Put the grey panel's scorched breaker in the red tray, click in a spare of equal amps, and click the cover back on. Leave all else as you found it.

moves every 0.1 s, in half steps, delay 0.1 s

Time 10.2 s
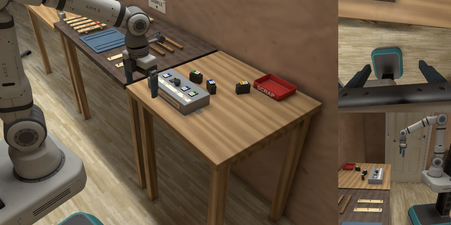C537 R475648475501600500573500431110e397552439

hold
B502500500
B509500500
B517500500
B525500500
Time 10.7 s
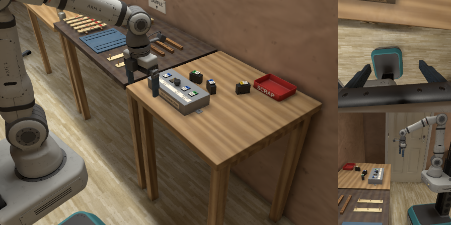C537 R478648477501600501573500431110e399552442

B532500500
B538500500
B544500500
B548500500
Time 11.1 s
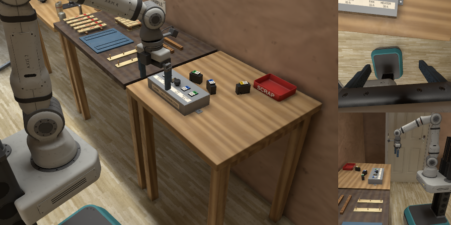C537 R489648489501600501573500431110e411552454

B550500501
B551500501
B551500501
B549500501
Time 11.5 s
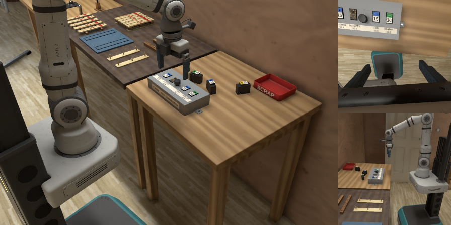C537 R503648503501600500573500431110e422552466

B545500501
B540500501
B535500501
B528500501
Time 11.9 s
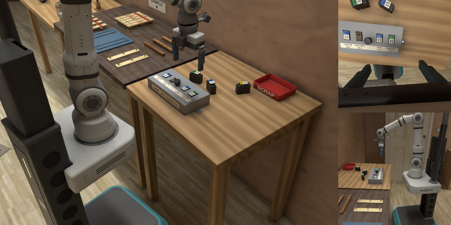C537 R516648517501600500573500431110e436552480

B519500501
B510500501
hold
hold
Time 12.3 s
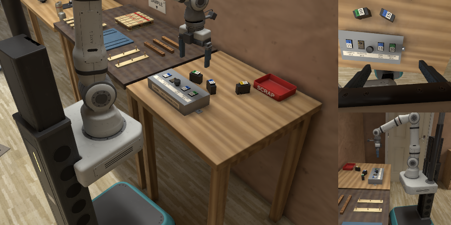C537 R521648522501600500573500431110e442552487

hold
hold
R493508508500500500460 B500500500
R483518518499502502460
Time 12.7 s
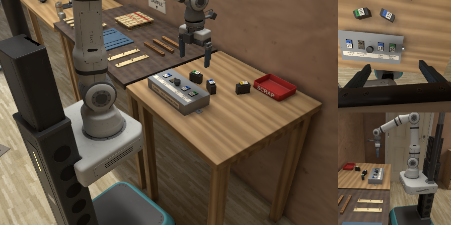C537 R520649522501600500572500431109e442552487

R470534536499508502460
R458550548500516500460
R452564555500520500460
R451570557500520500460
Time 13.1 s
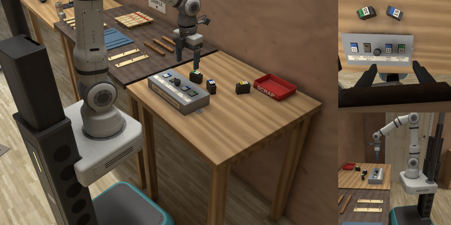C537 R512659532500600500565500424072e444552489

R458568548500516500500
R469558533502510501500
R484542519
R495524509
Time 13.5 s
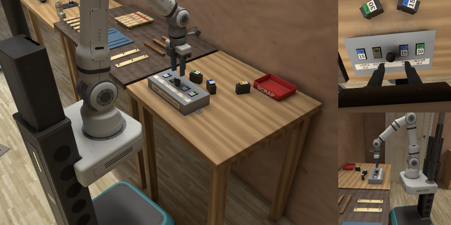C537 R505672540500600500558500419041e449553495

R497510501
R498502499
hold
hold
R500512507
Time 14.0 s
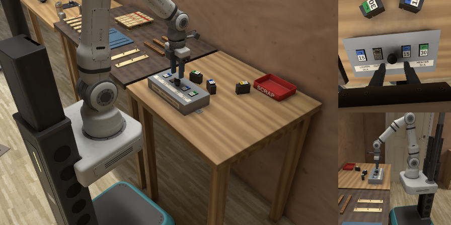C537 R504673540500600500559500419041e450553495

R500526512
R501540510
R501546503
R500540500
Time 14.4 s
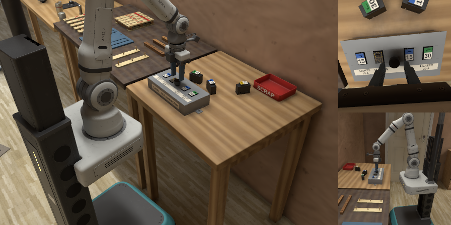C537 R504679542499600500559500419041e455555500

R500528500
R500512500
R500502500
hold
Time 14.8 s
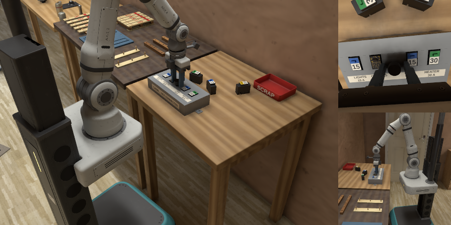C537 R504685542499600500559500419041e457556502

R500500500500500500460
hold
hold
hold
hold
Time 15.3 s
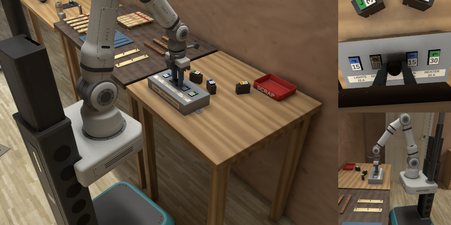C537 R504685542499600500559500419028e457556502

hold
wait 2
R500492500
R500484500
R500476500
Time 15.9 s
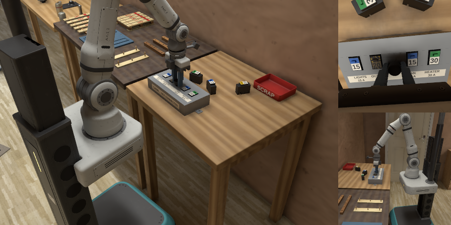C537 R504685542499600500559500419027e457556502

R500466500
R501468498
R500468500
R498468499
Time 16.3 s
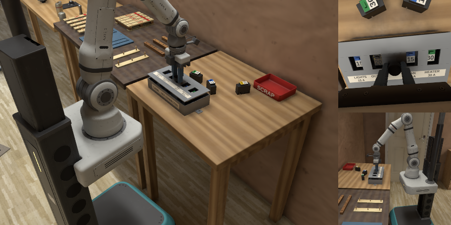C537 R505679542499600500559500419027e453554498

R498476499
R500486500
hold
R500498500
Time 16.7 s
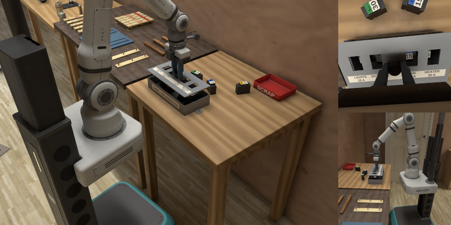C537 R504674542499600500559500419027e451554497

hold
R502498501
R508498507
R518498517
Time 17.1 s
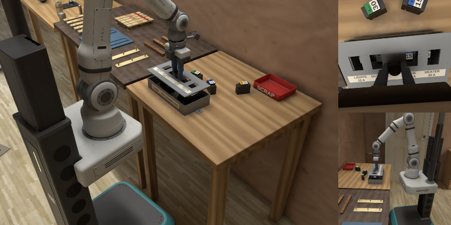C537 R505674542499600500559500419027e452554497

R535498535
R551498551
R563498562
R568498570501500498500
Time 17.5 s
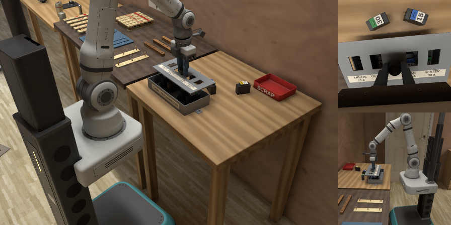C537 R514675551499600500559500419027e461557505

R570498571
R572498572
R572496572
R572496572
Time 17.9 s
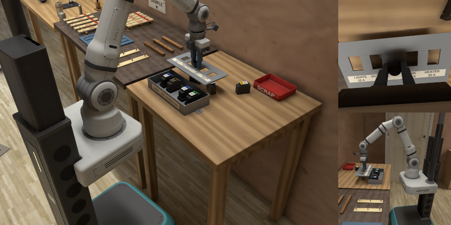C537 R529675567500600500559500419027e473565516

R571498569
R571502569
R566520566
R557542557
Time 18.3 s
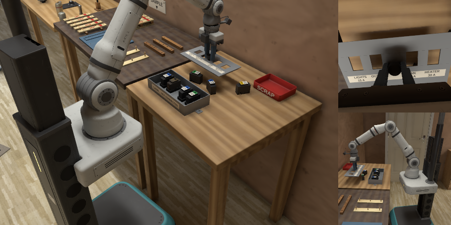C537 R545675582500600500559500419027e485576528

R537564536
R516574516501502498500
R504562505
R500544500500500500500
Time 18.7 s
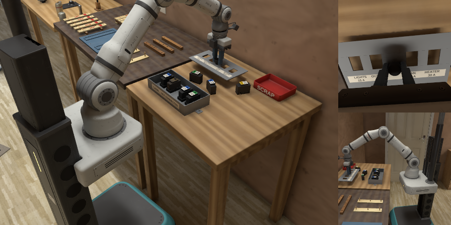C537 R552690589500600500558500418027e492586534

R498528499
R498518499
R498506499
hold
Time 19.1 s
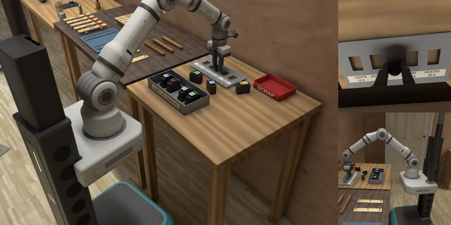C537 R552696589500600500558500419027e493588535

hold
hold
R500500500
R500504500
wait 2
R500502500500500500514
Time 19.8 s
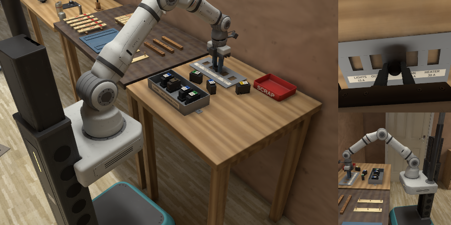C537 R552696589500600500558500419027e493588535

R500500500
R500498500
hold
hold
